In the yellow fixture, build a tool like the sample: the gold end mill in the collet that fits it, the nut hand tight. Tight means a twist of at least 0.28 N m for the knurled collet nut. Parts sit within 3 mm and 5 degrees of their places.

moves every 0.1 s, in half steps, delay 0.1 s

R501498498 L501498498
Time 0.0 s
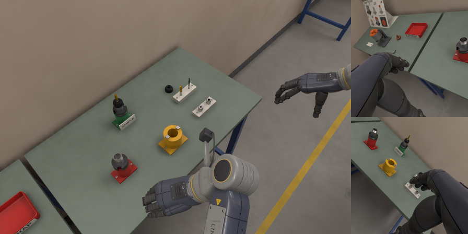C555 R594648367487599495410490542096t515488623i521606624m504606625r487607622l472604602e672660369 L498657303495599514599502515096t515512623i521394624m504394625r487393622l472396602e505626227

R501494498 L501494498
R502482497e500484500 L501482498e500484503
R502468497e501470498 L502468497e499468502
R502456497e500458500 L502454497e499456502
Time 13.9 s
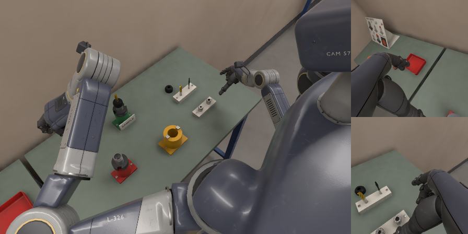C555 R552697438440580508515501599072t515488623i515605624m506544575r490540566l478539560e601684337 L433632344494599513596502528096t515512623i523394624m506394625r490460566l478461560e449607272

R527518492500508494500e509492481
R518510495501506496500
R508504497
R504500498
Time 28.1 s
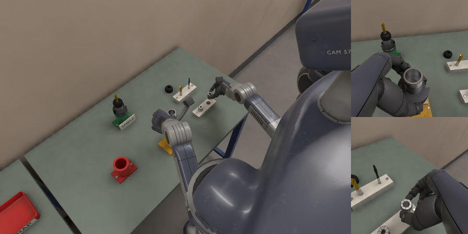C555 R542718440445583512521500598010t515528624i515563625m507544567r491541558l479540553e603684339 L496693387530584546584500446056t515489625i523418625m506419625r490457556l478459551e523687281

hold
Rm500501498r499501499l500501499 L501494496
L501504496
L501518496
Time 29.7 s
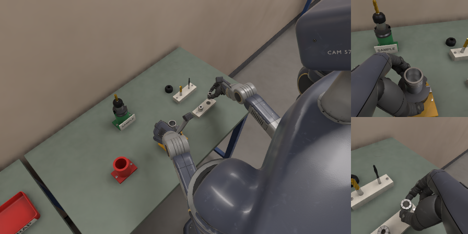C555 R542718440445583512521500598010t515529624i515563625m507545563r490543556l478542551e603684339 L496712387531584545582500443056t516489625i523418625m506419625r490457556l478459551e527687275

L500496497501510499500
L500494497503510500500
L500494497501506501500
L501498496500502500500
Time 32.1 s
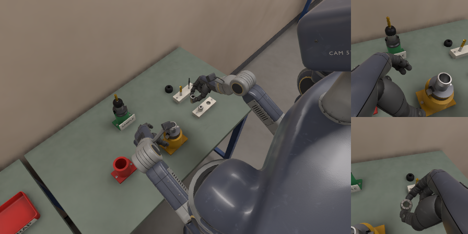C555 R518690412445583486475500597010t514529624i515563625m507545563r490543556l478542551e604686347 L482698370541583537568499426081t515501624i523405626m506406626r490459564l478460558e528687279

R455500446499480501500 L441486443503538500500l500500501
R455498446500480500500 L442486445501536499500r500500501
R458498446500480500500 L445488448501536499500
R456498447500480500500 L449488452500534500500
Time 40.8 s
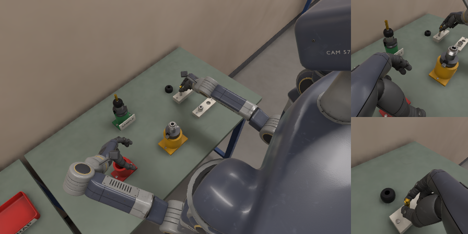C555 R507721452444582512521500598000t515536623i517558625m507544570r490540562l479539556e592687369 L460694350555582516528501404081t515501624i523405626m506406626r490459566l478461559e503684293

Rm500500497l500500498
R501496499m500500497r500501497l500501498
R501484499
R501472499m500500497l500501498
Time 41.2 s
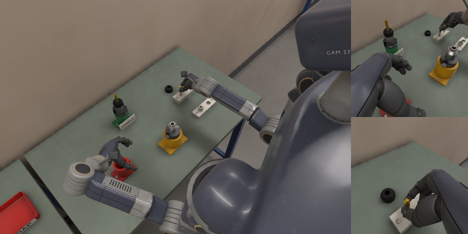C555 R507720452444582512521500598000t515536623i517558625m507544566r491541558l479540553e592687369 L460694350555582516528501404081t515501624i523405626m506406626r490459566l478461559e503684293

R503458497r499501499e502498513
R501446493
R500438483500494500500t503514495m500501499r499501499l500501499
R496434469500488500500
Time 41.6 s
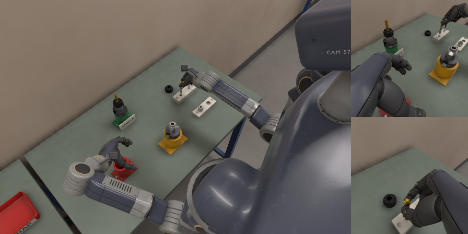C555 R507710451444582512520499598000t515536623i517558625m507544564r490542557l478541551e592686370 L460694350555582516528501404081t515501624i523405626m506406626r490459566l478461559e503684293

R496426458500484500500
R496418449500482500500r500501499
R494416442500480500500
R491422437500478500500
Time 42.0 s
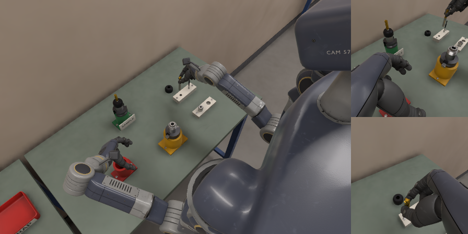C555 R506693441443582505508499600000t516536623i517558625m507545563r490542556l478542551e592687370 L460694350555582516528501404081t515501624i523405626m506406626r490459566l478461559e503684293

R490436427500474500500
R488454420499472499500
R488474411499468499500
R488486406500464500500
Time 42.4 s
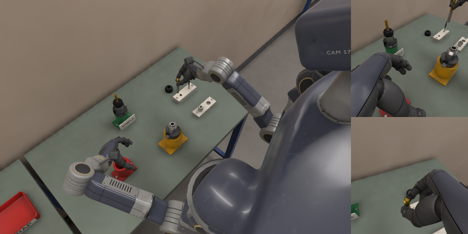C555 R503681421444582492485499599000t516536623i517558625m507545563r490543556l478542551e592687369 L460694350555582516528501404081t515501624i523405626m506406626r490459566l478461559e503684293

R488494403499464501500
R486498401499464501500
R486500407500466500500
R488500420500472500500
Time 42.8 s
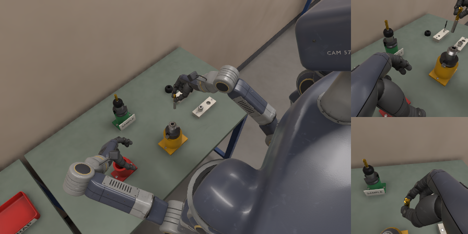C555 R500680402447582479462499592000t516536623i517558625m507545563r490543556l478542551e595687365 L460694350555582516528501404081t515501624i523405626m506406626r490459566l478461559e503684293

R493502438500478500500
R495506456500482500500
R497512475
R501516490
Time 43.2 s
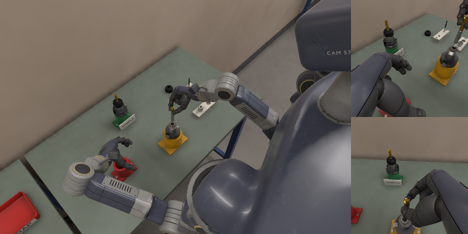C555 R498681389451582471448499585000t516536623i517558625m507545563r490543556l478542551e597687362 L460694350555582516528501404081t515501624i523405626m506406626r490459566l478461559e503684293

R504510496
hold
R503500500500498500500
hold
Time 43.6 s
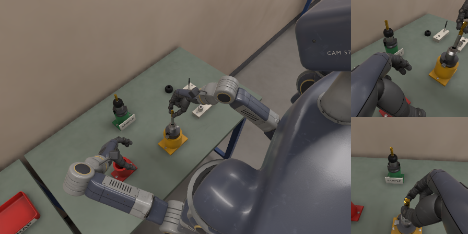C555 R498683388451582471447499585000t516536623i517558625m507545563r490543556l478542551e599687360 L460694350555582516528501404081t515501624i523405626m506406626r490459566l478461559e503684293

hold
R501502501
R500506503
R500508503
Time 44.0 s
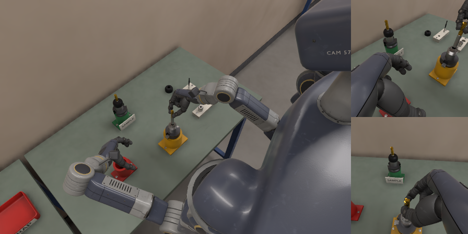C555 R498684388452582470447499585000t516536623i517558625m507545563r490543556l478542551e599687360 L460694350555582516528501404081t515501624i523405626m506406626r490459566l478461559e503684293

R501510501
R503510500
R503510497t503515495
hold
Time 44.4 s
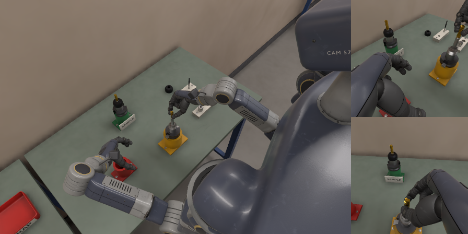C555 R498686389452582470447500585000t516536623i517558625m507545563r490543556l478542551e599687359 L460694350555582516528501404081t515501624i523405626m506406626r490459566l478461559e503684293

hold
R503500500
hold
R503500500
R501510499
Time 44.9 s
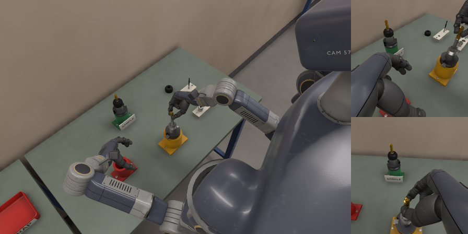C555 R498687389452582470447499585000t516536624i517558625m507545563r490543556l478542551e600687358 L460694350555582516528501404081t515501624i523405626m506406626r490459566l478461559e503684293

R501520499
R503526500
R503526500
R503522500
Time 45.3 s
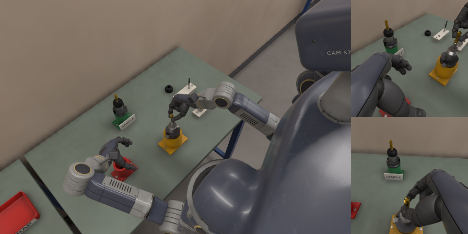C555 R498692389452582470447499585000t517536624i517558625m507545563r490543556l478542551e602687356 L460694350555582516528501404081t515501624i523405626m506406626r490459566l478461559e503684293

R503514500t502511496i501489496
R501506499t501504499i500496499
Rt500499500i500501500
Rt499498500i500502500
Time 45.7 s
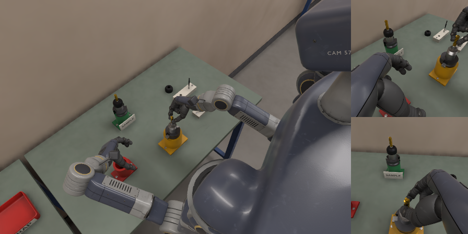C555 R498694389451582470447499585001t517536624i516558625m507545563r490543556l478542551e603687354 L460694350555582516528501404081t515501624i523405626m506406626r490459566l478461559e503684293

Rt500497500i500503500
Rt500496500i500504500
Rt499494500i499506500m500498503r500500503l500499504
R504498498t499494500i499505500m500497505r500499503l500499503
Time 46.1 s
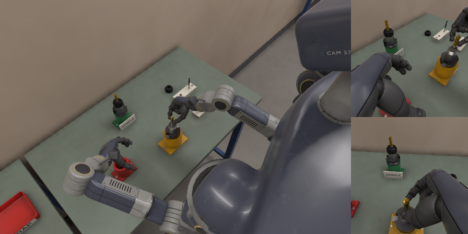C555 R498695389452582470447499585007t517532624i517562625m507545563r490543556l478542551e603687354 L460694350555582516528501404081t515501624i523405626m506406626r490459566l478461559e503684293

Rm500498508r500498507l501498505
Ri499502500m500500506r500499503l500500503
R503498500r500500502l500501503
R507488504m499501503r500500502l500500502
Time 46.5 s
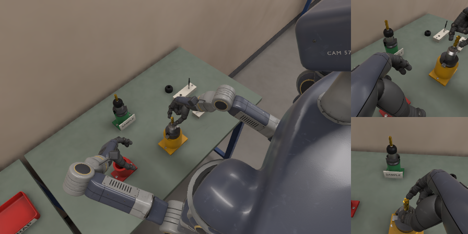C555 R498695389452582470447499585013t516527624i515567625m507542571r490541562l478540556e603687354 L460694350555582516528501404081t515501624i523405626m506406626r490459566l478461559e503684293

R516474510
R524462512r500500502
R529456513m500501501r500500502l501500501
R526460514r500500502
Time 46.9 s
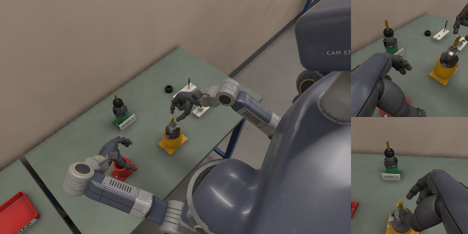C555 R502688391452582470447499585014t516527624i515568625m506543573r490541564l478540558e603687354 L460694350555582516528501404081t515501624i523405626m506406626r490459566l478461559e503684293

R517470511
R510486504m500500501r500499501l500499501
hold
R501498499
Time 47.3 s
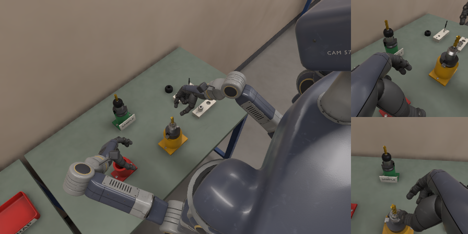C555 R505683393452582470447499585014t516526624i515568625m506543574r490540566l479539559e601687356 L460694350555582516528501404081t515501624i523405626m506406626r490459566l478461559e503684293

R501498499
hold
Rt499496501i500505501m500500504
Rt499484502i501515502m499505522
Rt500474502i504526502m498528544
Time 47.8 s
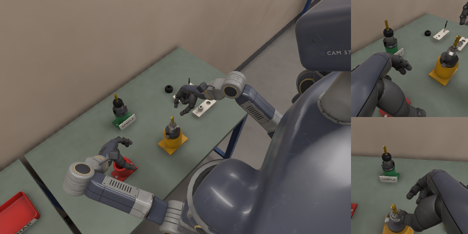C555 R505683393452582470447499585015t516526624i515569625m506543575r490540566l478539559e601687356 L460694350555582516528501404081t515501624i523405626m506406626r490459566l478461559e503684293

Rt500468498i505528499m499552544
Rt500476497i506521497m501556526
Ri505512497m502532507
Rm502517500
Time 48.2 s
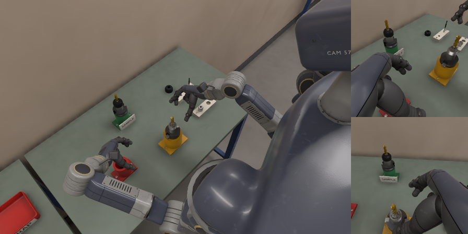C555 R505683393452582470447499585087t515493624i520600626m505590625r490540566l478539559e601687356 L460694350555582516528501404081t515501624i523405626m506406626r490459566l478461559e503684293

hold
hold
R500504514501498499500t500505501i501494501m500493500
R495508531504492496500t500511501i500488501m500488500
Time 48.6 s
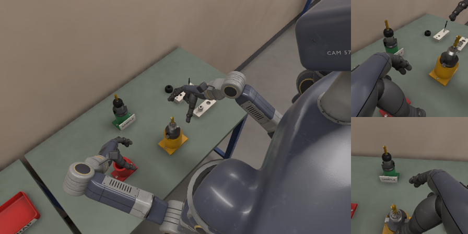C555 R505683393452582470446499584096t515488623i523606624m507606625r490540566l478539559e600687357 L460694350555582516528501404081t515501624i523405626m506406626r490459566l478461559e503684293

R491512550510488493500t500514501i500487501m500489500
R489516564512484490500t500513500i500489500m500488500
R486520575514480488500t500512500i500489500m500488500
R485524585517478488500t500503500i500499500m500498500
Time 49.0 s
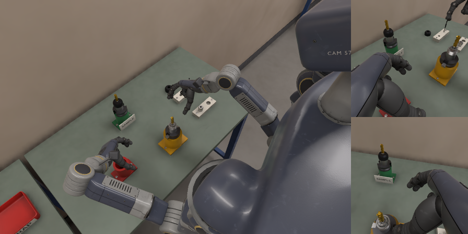C555 R503686403459587471439498579074t515502624i523591626m507593626r490540566l478539559e596687364 L460694350555582516528501404081t515501624i523405626m506406626r490459566l478461559e503684293

R485526588518478487500t500510500i500495500m500496499r500501498l501500499e472488573
R484524590518478487500t500501500i501500500m500499500r500501500l501500500
R484526590518478487500t500507500i500496500m500495500r500500499l500500499
R484528587518476487500t500499500m500498500r500500501l500500501
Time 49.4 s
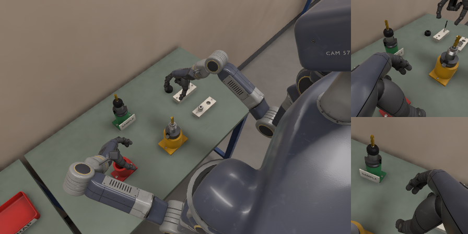C555 R499693423473594477426495567059t515512624i524585626m507586625r490541565l479539559e589685379 L460694350555582516528501404081t515501624i523405626m506406626r490459566l478461559e503684293

R484534584518476487500t500505500m500498500l500500501
R485540580518476487500t500498500r500500501
R488542568517480488500
R490544557514484491500
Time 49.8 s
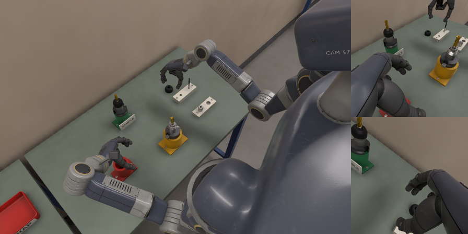C555 R496701443488598486414497551054t515514625i524583626m507583625r490540566l479539560e583678394 L460694350555582516528501404081t515501624i523405626m506406626r490459566l478461559e503684293

R490548546511488494500t500498500
R491550541510490496500
R492554537510490496500
R494556533508492494500
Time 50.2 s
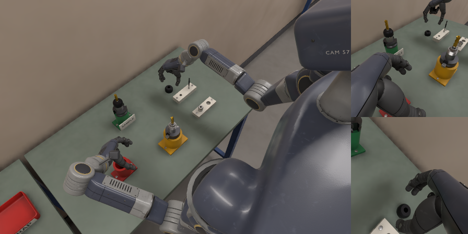C555 R494711455495600493409498541057t515511624i524583626m507583625r490540566l479539560e579673400 L460694350555582516528501404081t515501624i523405626m506406626r490459566l478461559e503684293

R495556528507492496500
R495552526506492497500
R498540520506494497500
R499526513506496497500
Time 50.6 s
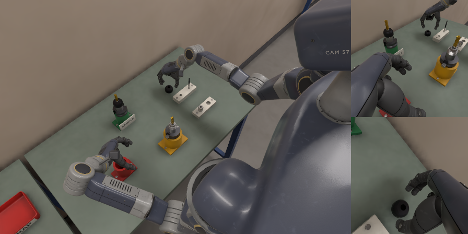C555 R492724462499600497406500535058t515510624i524583626m507583625r490540566l479539560e575669404 L460694350555582516528501404081t515501624i523405626m506406626r490459566l478461559e503684293

R500514506
R500502500501500501500
R503498497
hold
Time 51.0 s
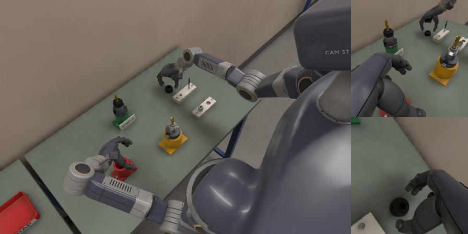C555 R492728465500600500406500533058t515510624i524583626m507583625r490540566l479539560e573667405 L460694350555582516528501404081t515501624i523405626m506406626r490459566l478461559e503684293

R503500497t500501500
R500506497t500505500i500498500m500497500r500500499l500500499
R499516499t500501500i500500499m499500500r500500501l501500500
R500520500i500499500m499500500r500500501
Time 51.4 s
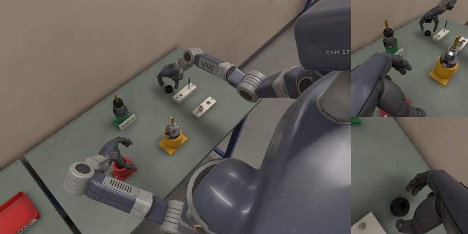C555 R492729464500600500406500533056t515512625i524583626m507582625r490540566l479539560e573667405 L461694350555582516528501404081t515501624i523405626m506406626r490459566l478461559e503684293

R501522499m500501500
R501520499501498501500
R501516499
R501508499r500500499
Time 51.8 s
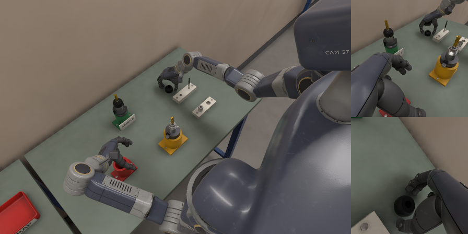C555 R491734465500600500405500532055t515512624i523582626m506582625r490540567l479539560e571666405 L460694350555582516528501404081t515501624i523405626m506406626r490459566l478461559e503684293

hold
hold
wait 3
R501498496
hold
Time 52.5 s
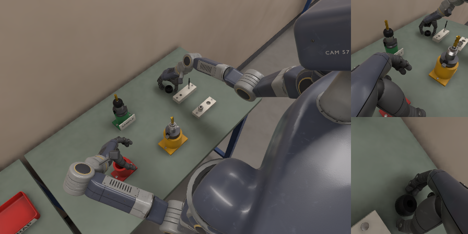C555 R491735465500600500405500532055t515512624i523582626m506582625r490540566l479539560e570666405 L460694350555582516528501404081t515501624i523405626m506406626r490459566l478461559e503684293

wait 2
Rt500508500i500492500m500492500
Rt500503500i500499500m500498500
Rt501514498i500494499m500493499r500500498l500500498
Rt502527494i499488498m500488497r500500497l500500497
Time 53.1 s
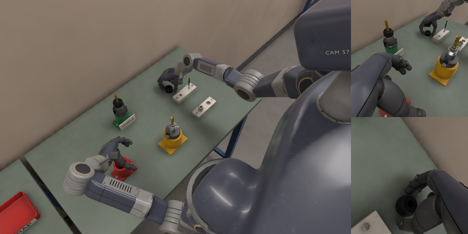C555 R491735465500600500405500532047t515516625i524578626m506578625r490540566l479539560e570666405 L460694350555582516528501404081t515501624i523405626m506406626r490459566l478461559e503684293

Rt503533491i499483497m499484496r500500497
Rt502525492m499486496r500500497l501500497
Rt502528491i498483496m500483495r500500497
Rt502527491r500500497l501501498
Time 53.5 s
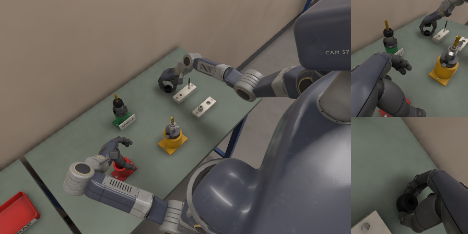C555 R491735465500600500405500532034t516525623i524574625m506574625r490540563l479539557e570666405 L460694350555582516528501404081t515501624i523405626m506406626r490459566l478461559e503684293

Rt502525492i498485497m500485496r500500497l500500498
Rt502522494i499488498m500488497l500500498
Rt501518495i499490498m500490497r500501497l500500498
R503490497500494500500t501514497i499493499m500492498l500501498
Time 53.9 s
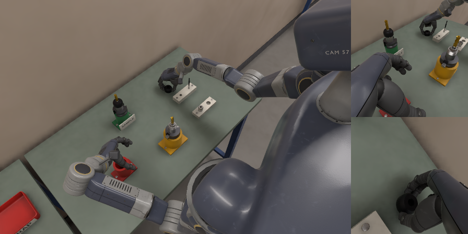C555 R491735465500600500405500532034t515524624i524573625m506573625r490540559l479539554e570666405 L460694350555582516528501404081t515501624i523405626m506406626r490459566l478461559e503684293

R503476497500484500500t501511497i499494499m500493498
R501464499500474500500t501510498i499495499m500494499r499501499l500501499
R501458496500466500500t501509498l500501499
R503452491500466500500t501512497r499501499
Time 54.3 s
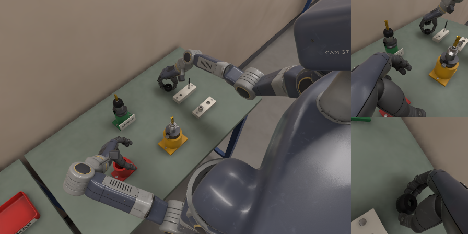C555 R491731464500600500402500521035t515523624i524573625m506574625r490541557l479540552e570665407 L460694350555582516528501404081t515501624i523405626m506406626r490459566l478461559e503684293

R504446482499468499500t501513497i499494499m500493498r500502499l500501499
R504438473499466499500
R505432466500464500500t501514497i499493499m500492498
R505430463500464500500t501515497
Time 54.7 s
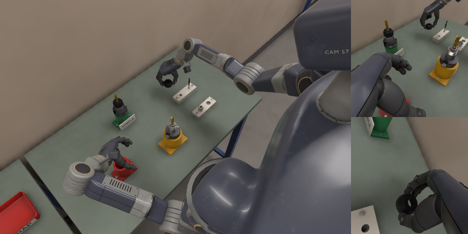C555 R491720461500600500400500494035t516523624i524573625m506573625r490543556l478542551e570662410 L460694350555582516528501404081t515501624i523405626m506406626r490459566l478461559e503684293

R506430462499464499500e500482517
R505428463499462499500
R505428463499462501500t500513497
R503430462499464501500t500512497i499494499m500493498
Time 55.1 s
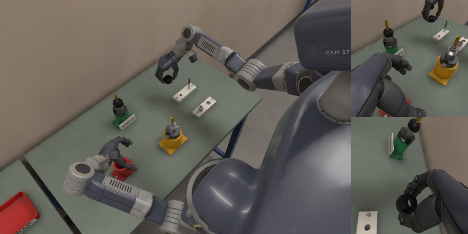C555 R492704453501600501406501466035t516523624i524573625m506573625r490543556l478542551e571659413 L461694350555582516528501404081t515501624i523405626m506406626r490459566l478461559e503684293

R503430462499464499500
R505436457499462499500t501511498m500494498
R504444452499462499500t501512497
R504456446499464499500
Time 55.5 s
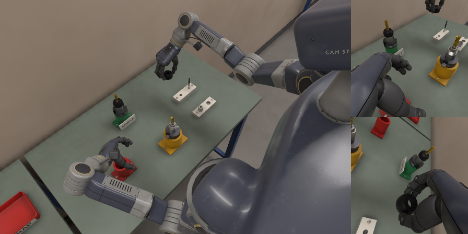C555 R493689445500600500419500441035t515523624i523573625m506573625r490543556l478542551e569655415 L460694350555582516528501404081t515501624i523405626m506406626r490459566l478461559e503684293

R506468442500464500500
R506480439500464500500t501514497m500493498
R507490435499464499500t501515497i499493499m500492498
R508496430499462499500
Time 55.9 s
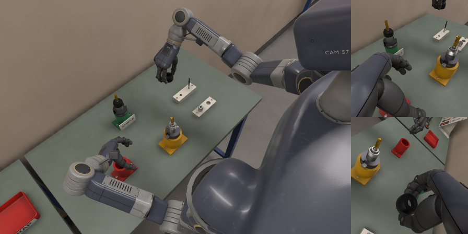C555 R494682433500600501439501421035t515523624i523573625m506573625r490543556l478542551e566654414 L460694350555582516528501404081t515501624i523405626m506406626r490459566l478461559e503684293

R508498428497462500500
R508496428497464500500e491506489
R508498428500464500500t501513497e496498499
R507498429500464500500e499492504
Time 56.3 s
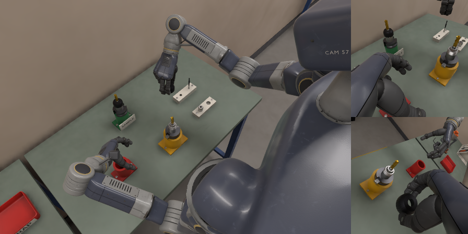C555 R495682415500600500468500405035t515523624i523573625m506573625r490543556l478542551e564656411 L460694350555582516528501404081t515501624i523405626m506406626r490459566l478461559e503684293

R508498430499464499500t501512497i500494499m500493498e497488509
R507498429499464499500e495484511
R507498429499464501500e492482509
R508498433499466501500e487480507
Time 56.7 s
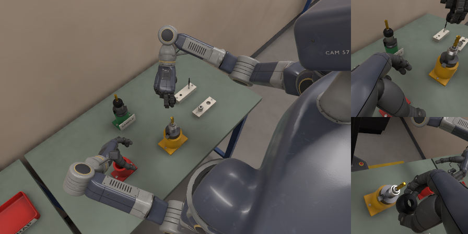C555 R496682401501600500492500400035t515523624i524573626m506573625r490543556l478542551e564655413 L460694350555582516528501404081t515501624i523405626m506406626r490459566l478461559e503684293

R507502440500468500500e486480506
R506506456499470499500e482478505
R505510477497470500500e480474506
R503512491499458501500e472458509
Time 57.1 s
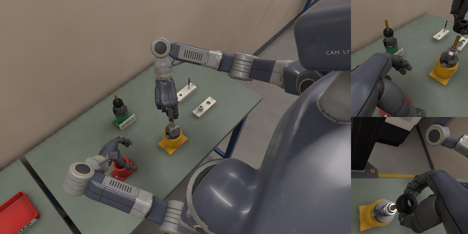C555 R497682389501600500518500402035t515523624i524573626m506573625r490543556l478542551e561650414 L460694350555582516528501404081t515501624i523405626m506406626r490459566l478461559e503684293

R503506497500434500500e452428510
R503500500500418500500e438410502
R501496499500414500500e437410487
R501496499500414500500e441414477
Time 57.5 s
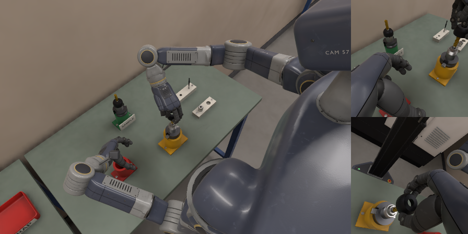C555 R497685388500600500561500420035t515523624i524573626m506573625r490543556l478542551e552636416 L460694350555582516528501404081t515501624i523405626m506406626r490459566l478461559e503684293

R501498499499414501500e447422472
R503498500499434499500
R504498501499468499500
Re496494496
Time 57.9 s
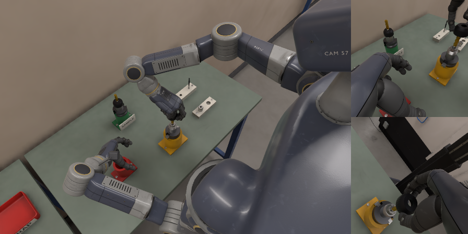C555 R497684387501600500596499471035t515523624i524573626m506573625r490543556l478542551e541621410 L460694349555582516528501404081t515501624i523405626m506406626r490459566l478461559e503684293

R504498501
hold
R503498497
R503502497501500501500
